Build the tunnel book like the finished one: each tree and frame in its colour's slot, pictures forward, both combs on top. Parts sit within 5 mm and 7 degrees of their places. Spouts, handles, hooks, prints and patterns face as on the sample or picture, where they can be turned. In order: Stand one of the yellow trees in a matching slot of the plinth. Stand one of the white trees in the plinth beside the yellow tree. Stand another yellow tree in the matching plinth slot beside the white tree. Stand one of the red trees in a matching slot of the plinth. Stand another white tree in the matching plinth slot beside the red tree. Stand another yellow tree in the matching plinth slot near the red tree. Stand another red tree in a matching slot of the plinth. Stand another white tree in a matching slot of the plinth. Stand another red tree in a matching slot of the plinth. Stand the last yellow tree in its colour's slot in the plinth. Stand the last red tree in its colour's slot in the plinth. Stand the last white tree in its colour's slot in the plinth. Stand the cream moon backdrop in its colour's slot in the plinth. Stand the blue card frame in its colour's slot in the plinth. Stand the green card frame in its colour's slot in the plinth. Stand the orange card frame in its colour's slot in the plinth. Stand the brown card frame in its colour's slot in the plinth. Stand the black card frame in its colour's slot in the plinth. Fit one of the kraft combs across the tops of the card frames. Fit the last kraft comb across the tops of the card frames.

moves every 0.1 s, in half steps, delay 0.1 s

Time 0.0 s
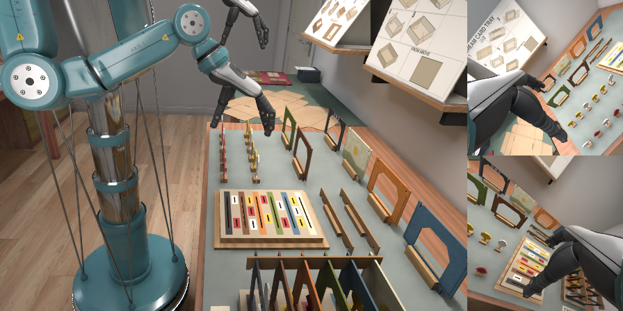C529 R511565402500600500599500488096t515488623i521606624m504606625e422541381 L512534481500600500401500512096t515512623i521394624m504394625e489496557

hold
R503500508t500506501i500494501m500494500
R508502519500502500500t500511501i500489501m500488500
R516506540499504498500t500511501i500488501m500488500
R525508563499506498500t500512500i500488500m500488500
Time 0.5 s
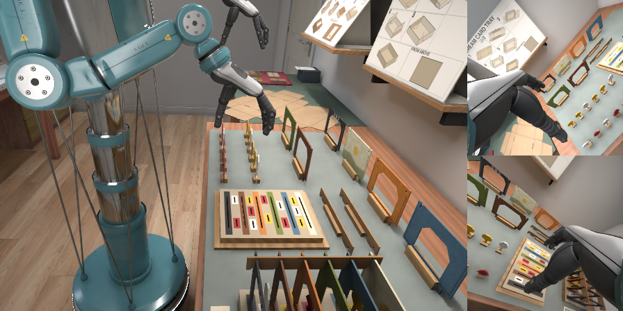C529 R512565405500600500599500487087t515496624i521597626m504598625e423541382 L512534481500600500401500512096t515512623i521394624m504394625e489496557

R534510582500508497500t500512500i500489500m500488500e540502545
R539512593500508497500t500512500i500489500m500488500e555492529
R540514597499508496500t500513500i500489500m500488500e566484520
R540514597499508496500t500511500i500489500m500488500e571478523
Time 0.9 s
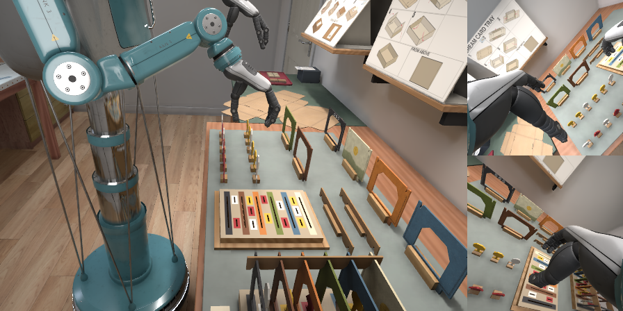C529 R520568423502600499598498481059t515510624i521583626m504584625e432541391 L512534481500600500401500512096t515512623i521394624m504394625e489496557

R539514595500508497500t500510500i500488500m500488500e565478542
R539512595500510497500t500509500i500487500m500488500e553482568
R537512594499508496500t500509500i500487500m500488500e544482579
R534510589499506496500t500510500i500494500m500495500e545474566
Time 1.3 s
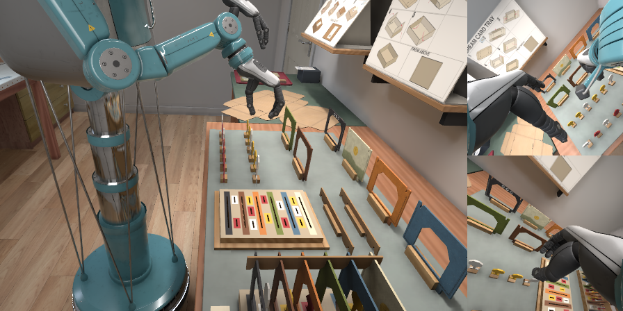C529 R528571443504600498597496474032t515522624i521569626m504569626e446537401 L512534481500600500401500512096t515512623i521394624m504394625e489496557

R527508569500506497500t500509500i500495500m500494500e543470543
R519506543t500501499i500496499m500498499e535474522
R510504520502502499500t500500499m500497499e522484507
Rt500499500i500499500m500499500
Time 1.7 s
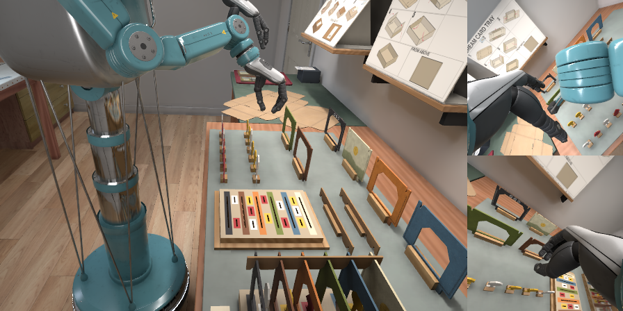C529 R533572456506600498596494471017t515529624i521561625m504563625e455531411 L513534481500600500401500512096t515512623i521394624m504394625e489496557

R500500500t500503500i500499500
hold
Rt500502500i500501500
R500500500t500502500i500499500m500499500e512492489
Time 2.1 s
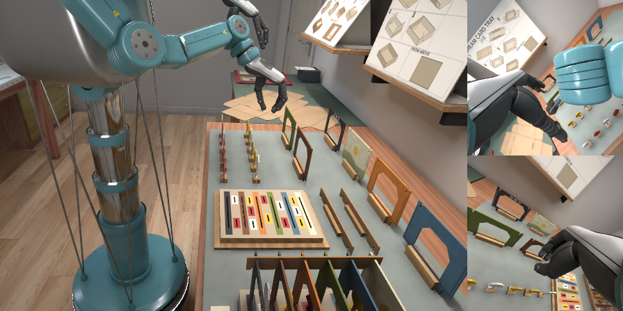C529 R534572456506600498595494471015t515531624i521560625m504562625e456530411 L512534481500600500401500512096t515512623i521394624m504394625e489496557

Re529478475
R500500500t500501500i500499500e540468467
Ri500502500e544462466
Ri500502500e545456470
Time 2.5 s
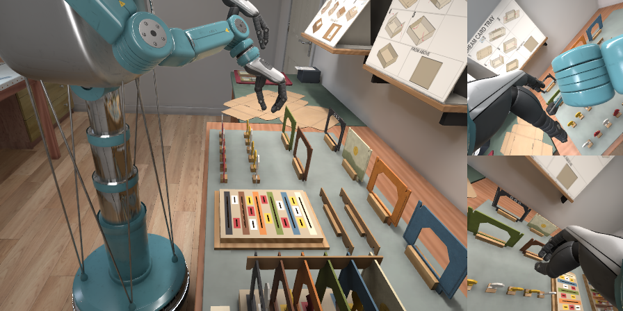C529 R533573456506600498595493471013t515532624i521560625m504561625e461526407 L512534481500600500401500512096t515512623i521394624m504394625e489496557

Re541452475
Re540450481
Re540448487
Re539446492
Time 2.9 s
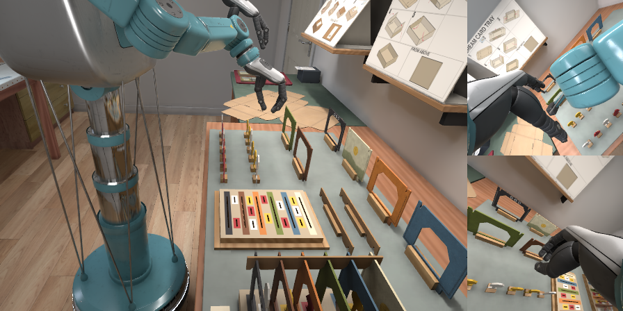C529 R533573456506600498595493471014t515532624i521561625m504561625e470517401 L512534481500600500401500512096t515512623i521394624m504394625e489496557

Re537444496
Re526458501
hold
hold
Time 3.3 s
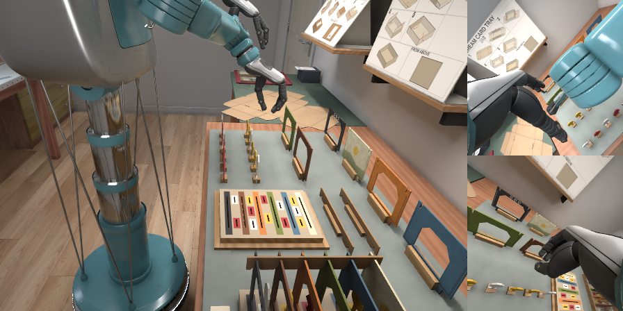C529 R534572456506600498595493471014t515532624i521561625m504561625e476506400 L513534481500600500401500512096t515512623i521394624m504394625e489496557

hold
hold
B499500503
B498499515
B495499532
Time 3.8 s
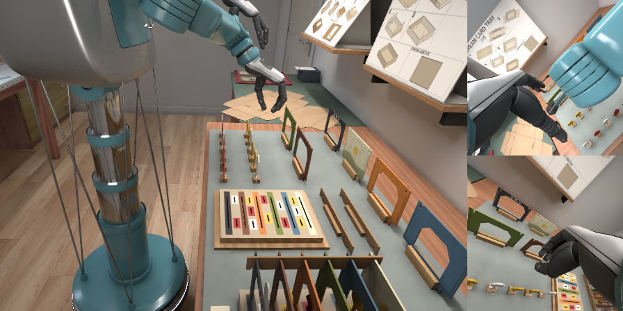C529 R533572457506600498596494472014t515532624i521561625m504561625e477506400 L512534481500600500401500511096t515512623i521394624m504394625e488496557

B492498548
B490497558
B490497563
B490497563
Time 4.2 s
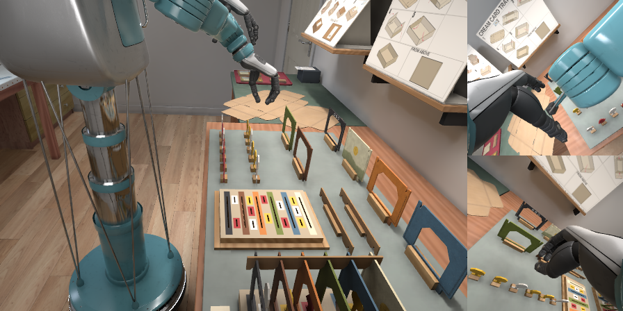C529 R530572476506600499599494487014t515532624i521561625m504561625e482506409 L505534496500600500400500496096t515512623i521394624m504394625e472496566

B491497558
B493498547
B495499532
B498499514
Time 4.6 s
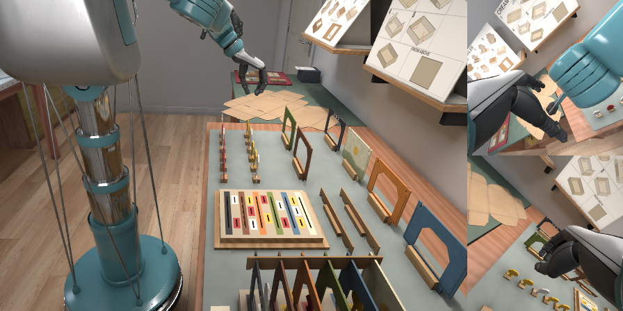C529 R523572494506600500600494503014t515532624i521561625m504561625e487506422 L495534511500600500402500480096t515512623i521394624m504394625e449496574

hold
hold
hold
hold
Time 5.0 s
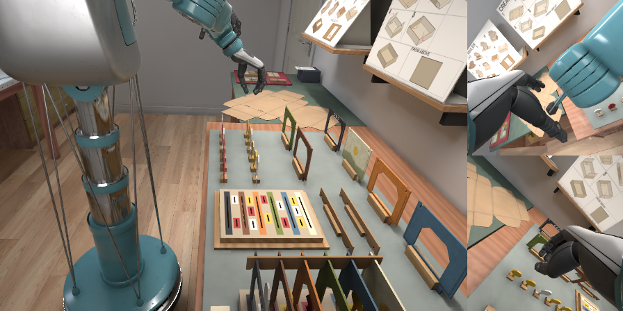C529 R522573495506600500600494504014t515532624i521561625m504561625e487506424 L494534511500600500402500479096t515512623i521394624m504394625e446496575

R498510501 L494502512
R500524500 L488504528
R500546503 L480508554
R499562506 L470510575
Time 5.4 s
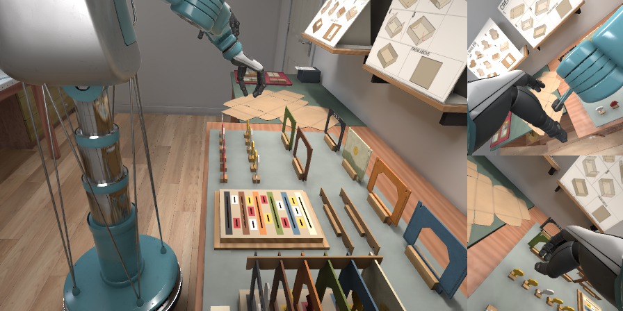C529 R522576495506600501600494504014t515532624i521561625m504561625e486507424 L493535515500600500402500479096t515512623i521394624m504394625e444495578

R496572505 L469510576
R496568505500498500500 L473508566
R498552504 L476508559
R500532500e479520512 L477508558
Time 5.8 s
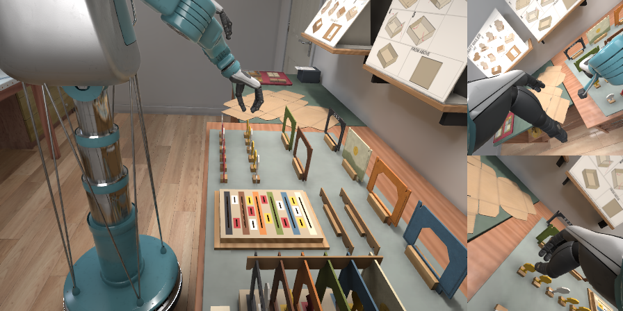C529 R522590497506600500600494505014t515532624i521561625m504561625e481513429 L486537531500600500402500479096t515512623i521394624m504394625e428493589

R500516500e488514504 L476508559
R500504500 L476508559
L476508559
L476508559
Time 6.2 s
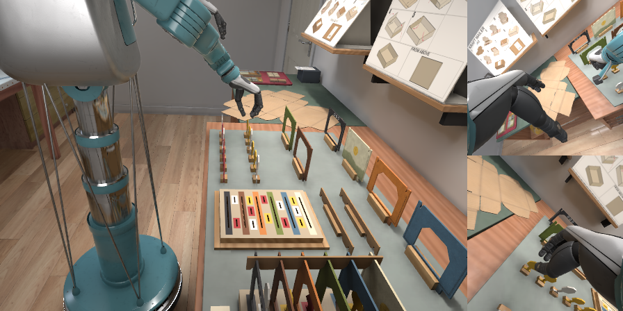C529 R521593497506600500600494505014t515532624i521561625m504561625e478516430 L481539543500600500402500479096t515512623i521394624m504394625e414488596

L476508559500500503500
L476510559
L476508559
L475510557
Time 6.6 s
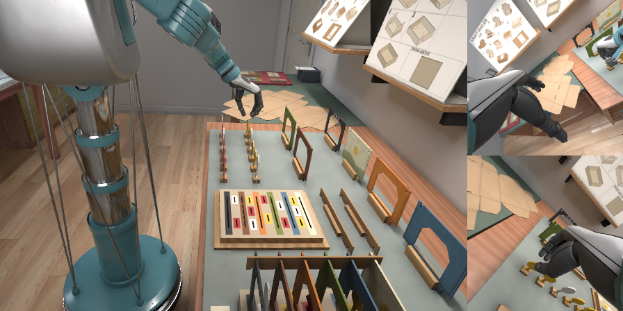C529 R522593497506600500600494505014t515532624i521561625m504561625e478516430 L476540556499600500402499479096t515512623i521394624m504394625e400481599

L475514557
L473518556
L472518554
L470518554
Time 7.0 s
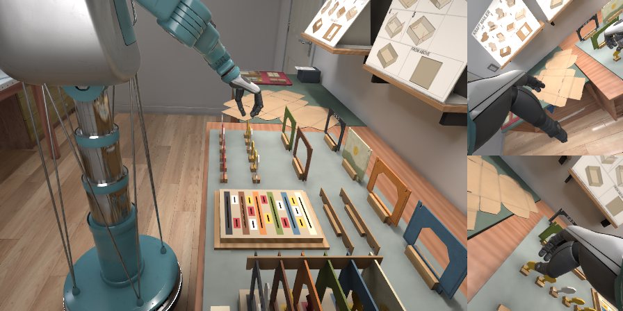C529 R522593497506600500600494505014t515532624i521561625m504561625e478516430 L470543568499600500402499479096t515512623i521394624m504394625e388473599

L467524550
L468528548
L468530545
L467532543
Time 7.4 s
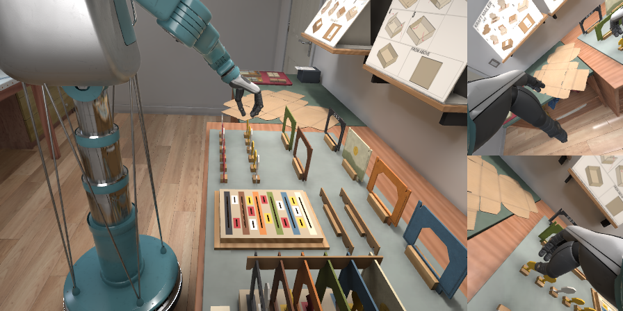C529 R522593497506600500600494505014t515532624i521561625m504561625e478516430 L463549578499600500402499479096t515512623i521394624m504394625e380468598

L466536539
L464540533
L463542531e488502497
L463544531e486504498
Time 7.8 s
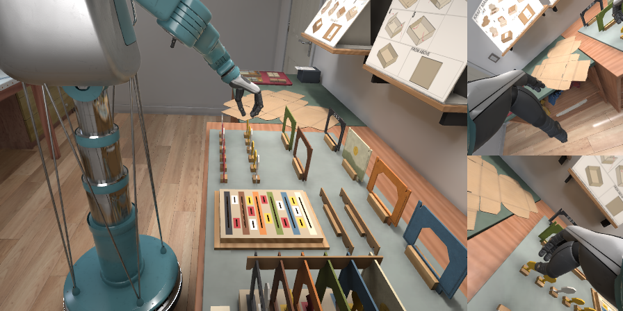C529 R522593497506600500600494505014t515532624i521561625m504561625e478516430 L456557586499600500402499479096t515512623i521394624m504394625e376465597

L464546526
L464550518
L465550513
L465550513
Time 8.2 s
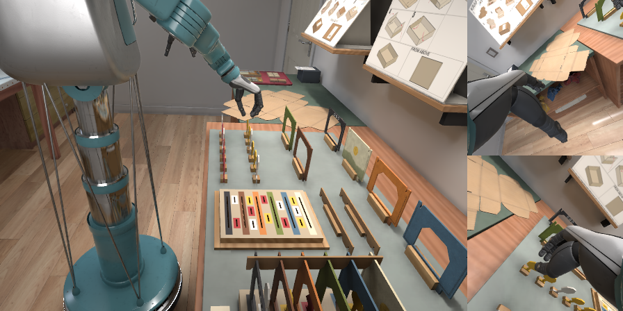C529 R522593497506600500600494505014t515532624i521561625m504561625e478516430 L448567591499600500402499479096t515512623i521394624m504394625e375466596

L467552509
L468556503
L470556499
L470556499
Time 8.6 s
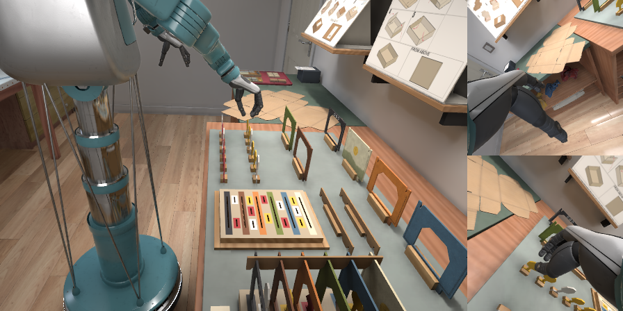C529 R522593497506600500600494505014t515532624i521561625m504561625e478516430 L441578593499600500402499479096t515512623i521394624m504394625e376471597

L473556493
L475556486
L476556480
L476556480e536538499
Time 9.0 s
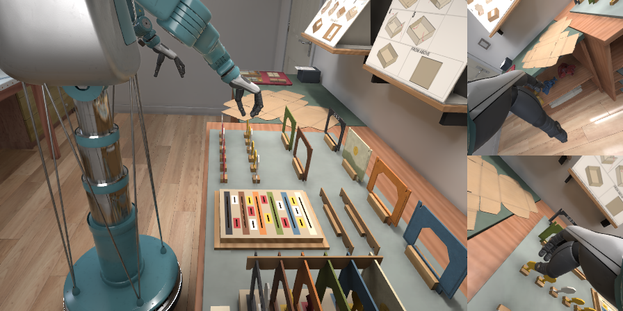C529 R522593497506600500600494505014t515532624i521561625m504561625e478516430 L435590591499600500402499479096t515512623i521394624m504394625e382476598

L478556476e528544497
L479556471
L485554469
L487552468
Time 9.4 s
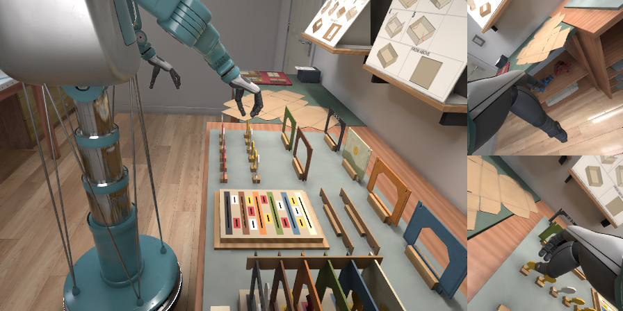C529 R522593497506600500600494505014t515532624i521561625m504561625e478516430 L431602585499600500402499479096t515512623i521394624m504394625e390485598

L487552465
L490550463
L490550463e516552481
L491548460e509552479
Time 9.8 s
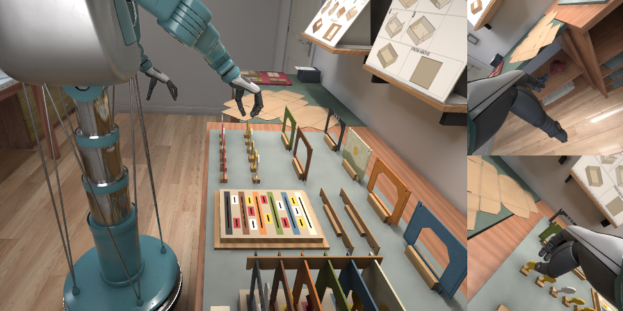C529 R522593497506600500600494505014t515532624i521561625m504561625e478516430 L428613578499600500402499479096t515512623i521394624m504394625e396496595

L490548458
L491548460
L494550460
L493550459
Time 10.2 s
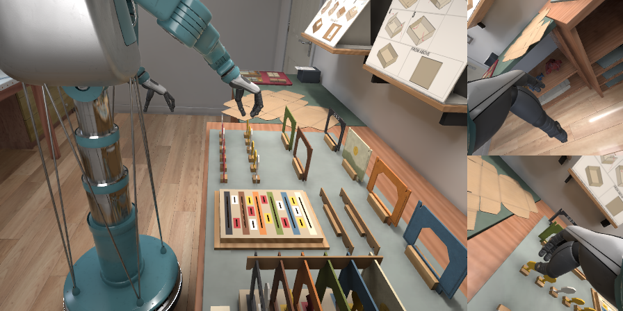C529 R522593497506600500600494505014t515532624i521561625m504561625e478516430 L426624569499600500402499479096t515512623i521394624m504394625e398507590

L491548460
L491548460
L491548460
L491550457e511548453
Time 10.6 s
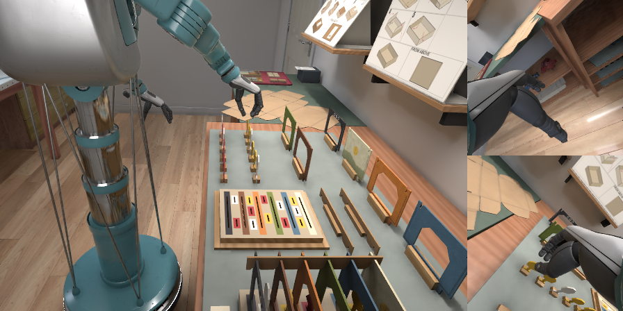C529 R522593497506600500600494505014t515532624i521561625m504561625e478516430 L425635560499600500402499479096t515512623i521394624m504394625e400518583

L490558451e510556441
L489564447e504558430
L490552455
L495532472
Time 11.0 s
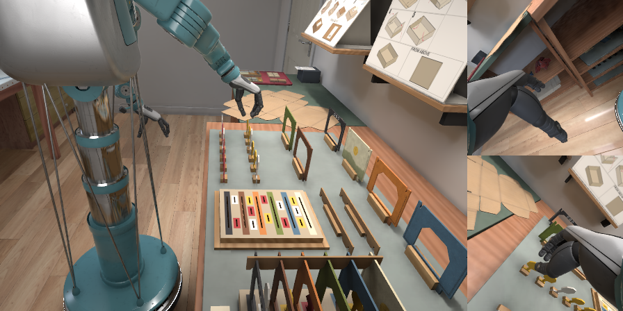C529 R522593497506600500600494505014t515532624i521561625m504561625e478516430 L422647550499600499402499479096t515512623i521394624m504394625e401530570

L497514490
L500504497
hold
hold
R500508500
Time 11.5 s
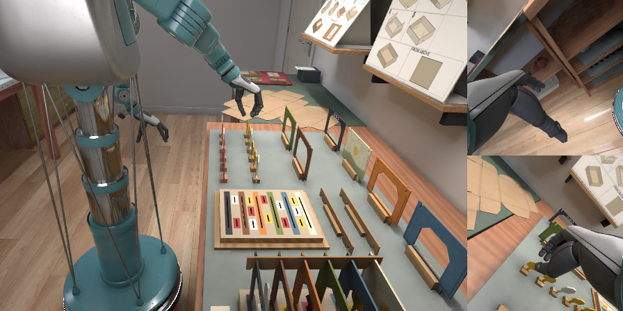C529 R522593497506600500600494505014t515532624i521561625m504561625e478516430 L422650547499600500402499479096t515512623i521394624m504394625e401534565

R502516499e486512505
R502526499e478520511
R500534500e476518517
R500532500e481512518
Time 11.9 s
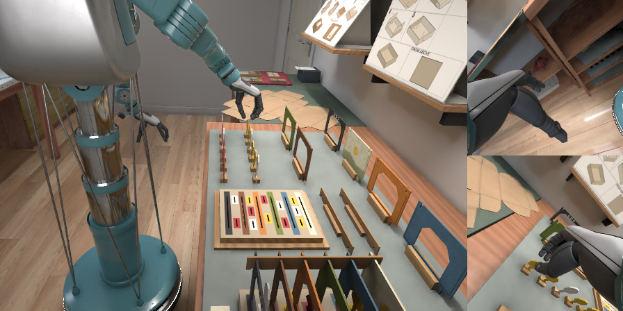C529 R522596497506600500600494505014t515532624i521561625m504561625e475518431 L422650547499600500402499479096t515512623i521394624m504394625e401534565

R500522500
hold
hold
R500500500
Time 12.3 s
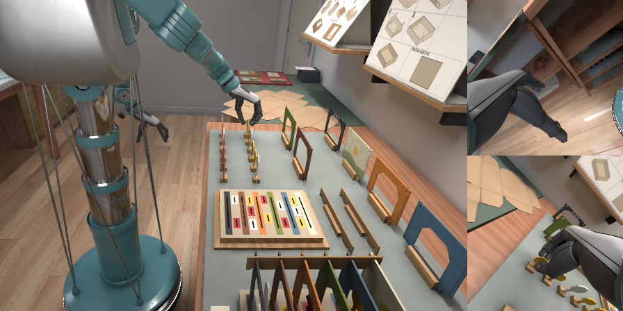C529 R522601497506600500600494505014t515532624i521561625m504561625e472520434 L422650547499600500402499479096t515512623i521394624m504394625e401534565

Rt500504500i500495500m500495500
hold
Rt500504500i500495500m500495500
Rt500504500i500495500m500495500
Ri500495500m500495500
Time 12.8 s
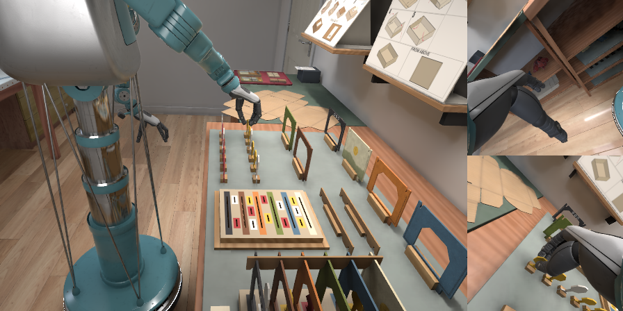C529 R522601497506600500600494505006t515536624i521557625m504557625e472520434 L422650547499600500402499479096t515512623i521394624m504394625e401534565

Rt500504500i500495500m500495500
Rt500501500m500499500
Rt500502499i500499499m500500499
R500498500m500500499
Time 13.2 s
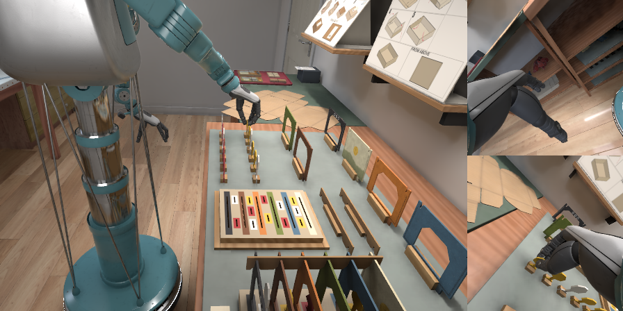C529 R522601497506600500600494505000t515537625i521553626m504553626e472520434 L422650547499600500402499479096t515512623i521394624m504394625e401534565

R500490500
R500480500t500503499m500498499
R502470499
R500468500
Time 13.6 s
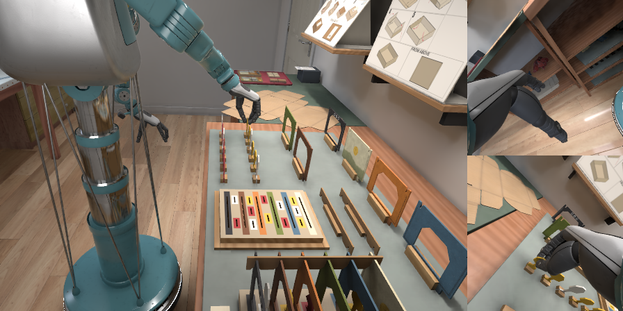C529 R522599497506600500600494505001t515538624i521553625m504553625e474519433 L422650547499600500402499479096t515512623i521394624m504394625e401534565

R500476500
R500486500
hold
hold
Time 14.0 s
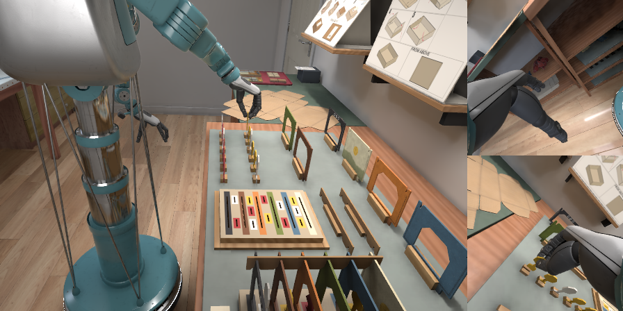C529 R522594497506600500600494505000t515538624i521553625m504553625e476518430 L422650547499600500402499479096t515512623i521394624m504394625e401534565

hold
hold
R500488500
R500470500
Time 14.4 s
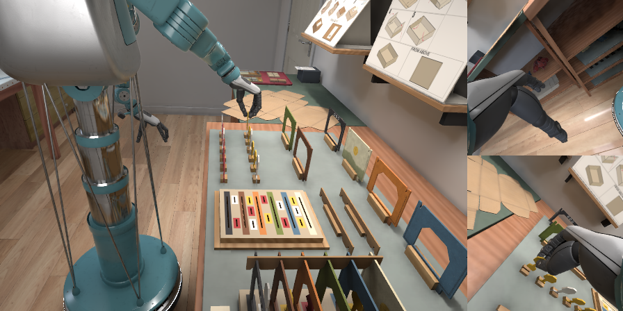C529 R522594497506600500600494505000t515538624i521553625m504553625e476518430 L422650547499600500402499479096t515512623i521394624m504394625e401534565

R501444494
R503428483e535474463
R511442450497500500500e537476439
R520466417496500501500e530482417
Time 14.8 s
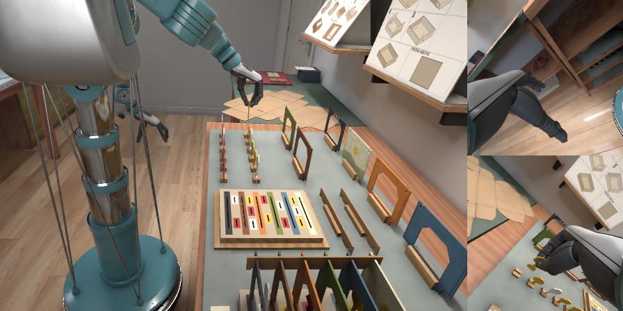C529 R522581494506600500600494505000t515538624i521554625m504553625e481515424 L422650547499600500402499479096t515512623i521394624m504394625e401534565

R523488398496498501500i500498499m500499500e520488404
R523496395496498501500e513488405
R522502393494498502500e505486408
R523500395e501482411
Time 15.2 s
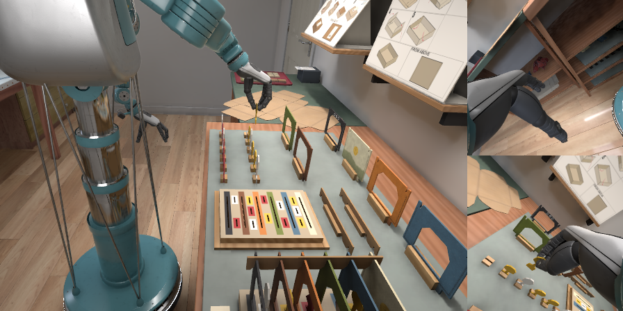C529 R527579472506600497600494506000t515538624i521553625m504553625e486512405 L422650547499600500402499479096t515512623i521394624m504394625e401534565

R523500395496498501500e497480414
R522502393496498501500e492478417
R522502393496498501500e487476420
R523500395496498501500
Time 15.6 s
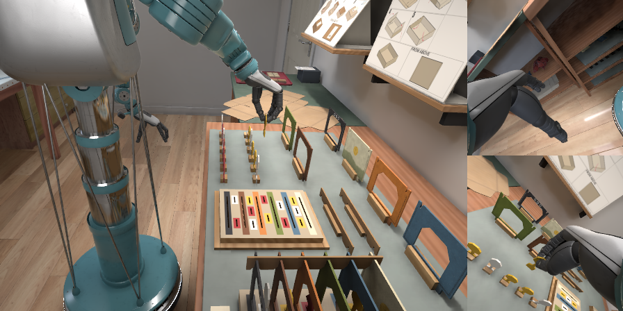C529 R532579450506600494600495508000t515538624i521553625m504553626e485507386 L422650547499600500402499479096t515512623i521394624m504394625e401534565

R522500396496500501500
R522500396496500501500
R523500395496498501500e479470439
R523500395494498499500e478468445
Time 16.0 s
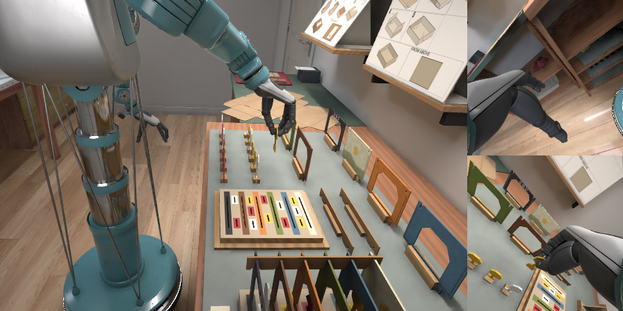C529 R537579427506599491599495509000t515538624i521553625m504553626e481502370 L422650547499600500402499479096t515512623i521394624m504394625e401534565

R523500395494498499500e476470449
R522500393496498501500
R522500393496498501500
R523502395496498501500
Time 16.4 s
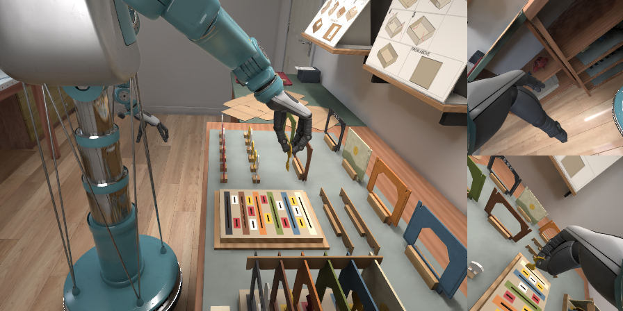C529 R542579404506599488599496511000t515538624i521553625m504553626e475496359 L422650547499600500402499479096t515512623i521394624m504394625e401534565

R523510398496500501500
R520522404496500501500
R514548436
R508570470e509530523
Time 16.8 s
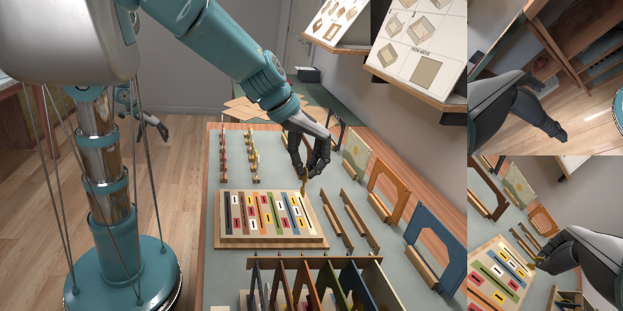C529 R546582383505599485599497512000t515538624i521553625m504553626e471493353 L422650547499600500402499479096t515512623i521394624m504394625e401534565

R503564493
R500540500
R498518501
hold
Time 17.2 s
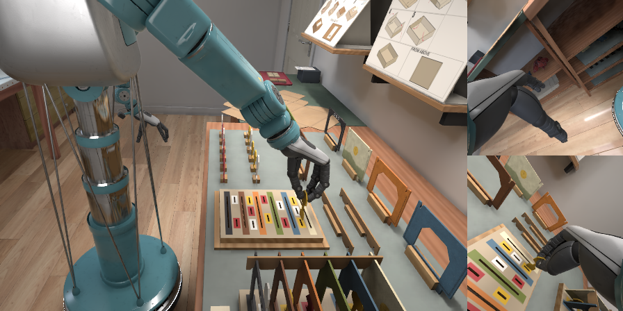C529 R547594381505599484599497512000t515538624i521553625m504553626e472499357 L422650547499600500402499479096t515512623i521394624m504394625e401534565

hold
R503502500494500499500
R503502500489502498500
R503502500490504500500
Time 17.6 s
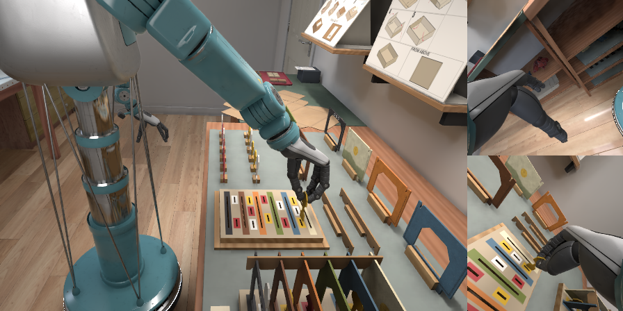C529 R547594381506598482599496512000t515538624i521553625m504553626e473500358 L422650547499600500402499479096t515512623i521394624m504394625e401534565

R502500499496502501500
R502500499
hold
hold
R498506501
